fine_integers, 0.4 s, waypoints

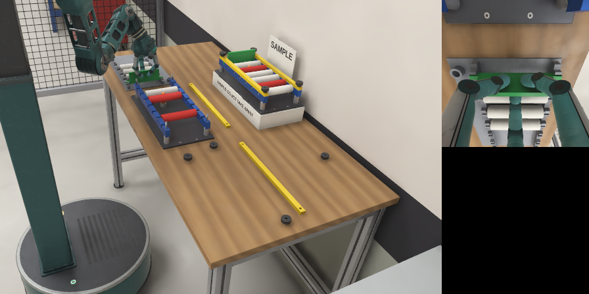R 350 227 53, 0 7 -100, -87 50 3, 16, tips 0 -18 153, 16 9 153, -11 6 154. Base. Camera -74 -1238 756, 40 72 -57, 90 -44 7
34980,22653,5268,-15564,26873,886,1595,0,-1831,15286,1591,919,15291,-1052,607,15356,0,0,0

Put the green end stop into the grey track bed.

34983,22671,5446,-15580,26855,909,145,0,-1669,15148,1308,728,15069,-57,68,14872,4,0,-4
